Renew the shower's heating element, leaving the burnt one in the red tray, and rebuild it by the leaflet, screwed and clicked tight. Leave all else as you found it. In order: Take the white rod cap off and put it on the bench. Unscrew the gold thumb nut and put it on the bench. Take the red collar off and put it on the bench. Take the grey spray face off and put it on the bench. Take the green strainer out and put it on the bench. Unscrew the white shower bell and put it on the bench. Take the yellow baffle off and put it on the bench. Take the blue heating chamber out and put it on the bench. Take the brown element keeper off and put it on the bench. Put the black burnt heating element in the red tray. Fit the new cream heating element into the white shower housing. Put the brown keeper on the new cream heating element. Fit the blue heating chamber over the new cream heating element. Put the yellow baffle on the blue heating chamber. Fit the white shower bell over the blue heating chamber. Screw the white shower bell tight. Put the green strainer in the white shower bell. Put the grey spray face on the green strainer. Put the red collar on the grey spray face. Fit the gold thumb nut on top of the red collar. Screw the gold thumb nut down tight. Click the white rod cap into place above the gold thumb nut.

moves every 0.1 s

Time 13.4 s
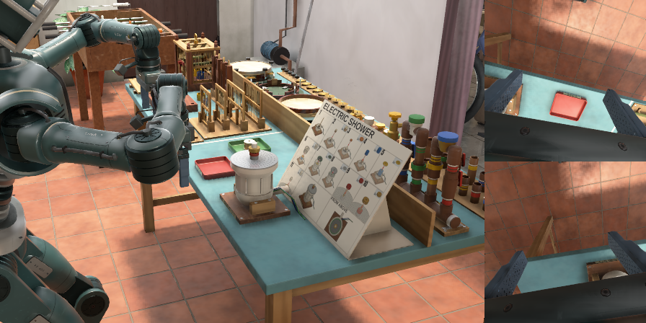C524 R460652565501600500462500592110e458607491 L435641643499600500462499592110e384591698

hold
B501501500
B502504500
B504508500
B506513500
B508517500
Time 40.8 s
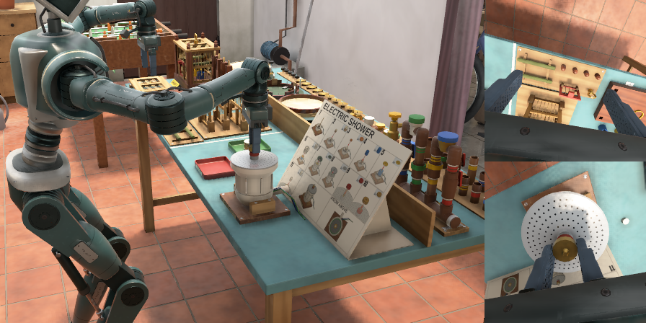C524 R509657616500600500471501596030e457611563 L418641761499600500463499593110e352600794

R499500501501466500506
R499500501500487500500
R500500500500498500500
hold
hold
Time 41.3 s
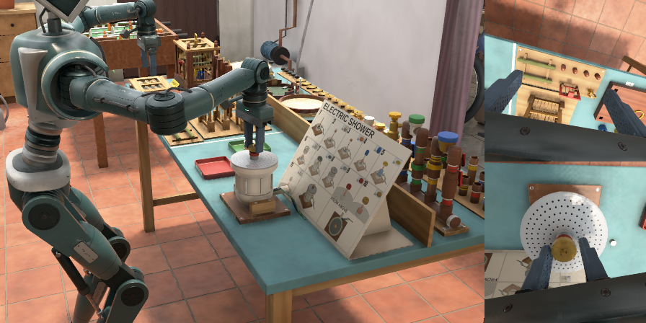C524 R508657616500600500444500583036e457612563 L418641761499600500463500593110e352600794

hold
R500500499500524500500e500497499
R500500499500548500500
R500499500500558500500
R500500500500559501500
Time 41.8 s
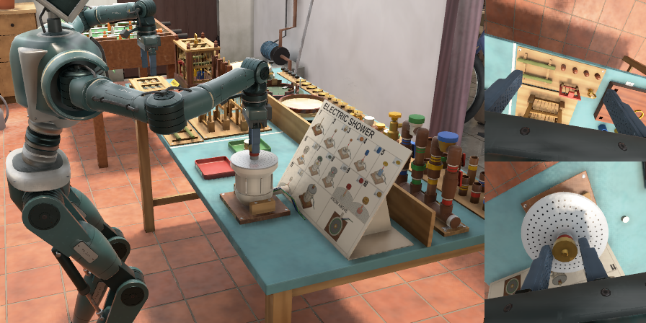C524 R508657616501600500496500600036e456611562 L418641761499600500463500593110e352600794

R500500501500559501500
R500500500500558500500e501498500
R500500500500559500500
R500500500500559500500
R500501500500559501500
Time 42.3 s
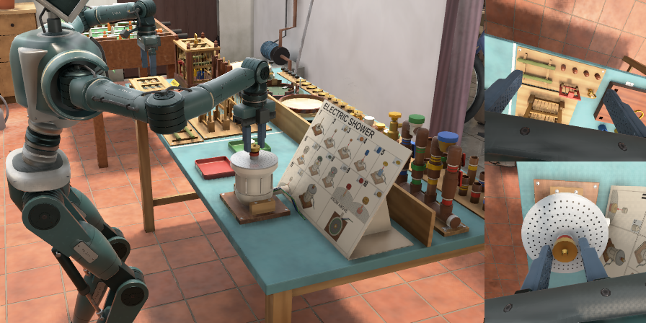C524 R508657616500600500587500550036e457611563 L418641761499600500463500593110e352600794

R500500500500558501500
R500500500500558500500
R500500500500558500500e500497499
R500500500500559500500
R500499500500558500500
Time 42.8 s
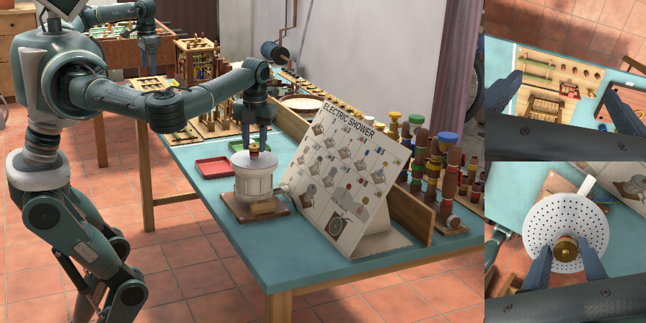C524 R508657616500600500585500447036e457611562 L418641761499600500463500593110e352600794

R499500500499558501500
R500500500500558501500
R500500500500559500500
R500500500500558500500
R500500500500558501500e501498500
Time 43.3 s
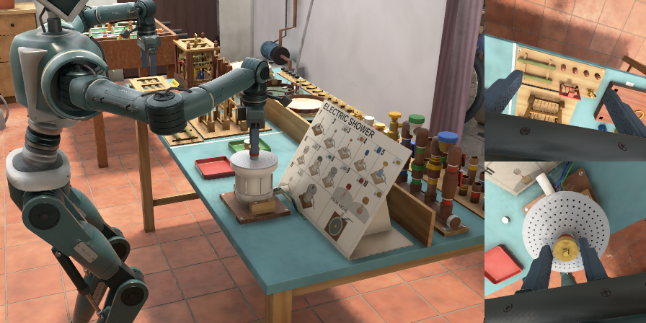C524 R508657616500600500494500400036e457611562 L418641761499600500463500593110e352600794

R500500500499559501500
R500500500499558500500
R500500500500558500500
R500500500500558500500
R500500500500558501500e501498500
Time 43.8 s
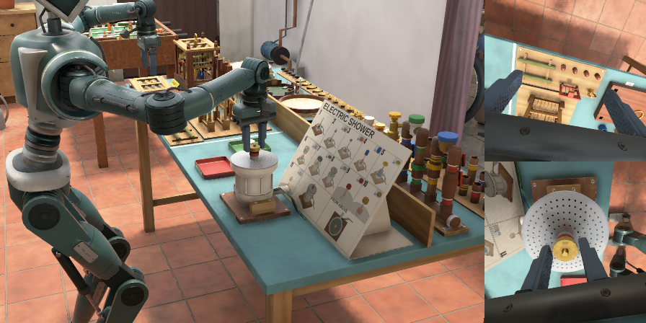C524 R508657616500600500409500459036e457611562 L418641761499600500463500593110e352600794

R500500500500558501500
R500500500500555500463
R500501500500535500500
R500500500500513500500
hold
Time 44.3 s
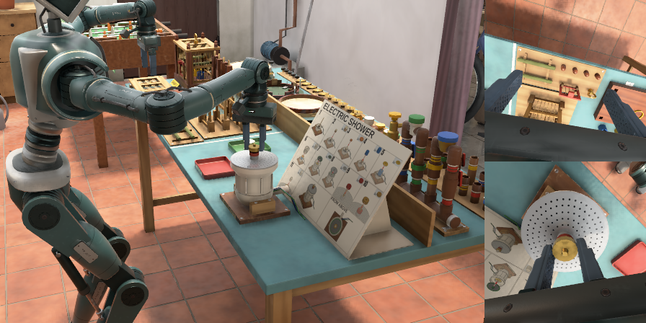C524 R508657616501600500405500532031e456611562 L418641761499600500463500593110e352600794

R499500500500496500500
R499500500500476500500
R499500500500454500500
R500500500500444500500
R500500500500442500500e501498500
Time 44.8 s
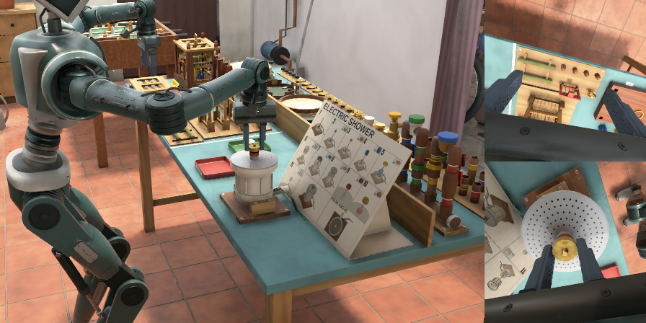C524 R508657616500600500403500477031e457611563 L418641761499600500463500593110e352600794

R500500500500441500500
R500500500500441500500
R500500500500442499500
R501500500500442499500
R501500500501441500500
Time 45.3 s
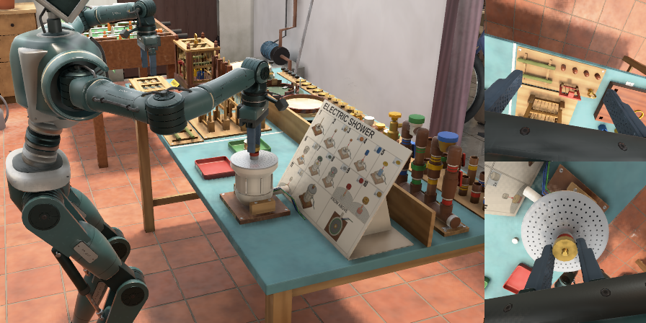C524 R508657616500600500475500403031e457611563 L418641761499600500463500593110e352600794

R501500501501441500500e500497499
R501500501501441499500
R501500501501442499500
R501500501501441500500
R501500502501442500500
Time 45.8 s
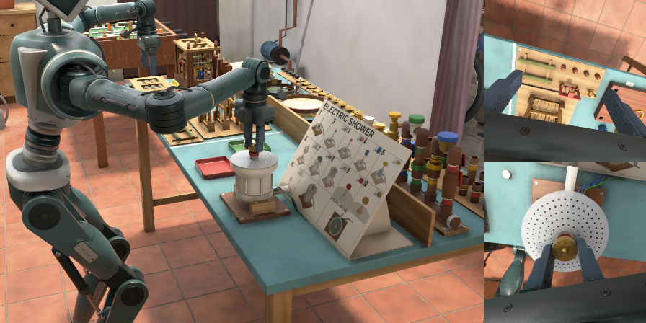C524 R508657615500600499574500433031e457611563 L418641761499600500463499593110e352600794

R501500502501442500500
R500500502501441500500
R500500502501440500500e500498499
R500500502501441500500
R500500502501441500500
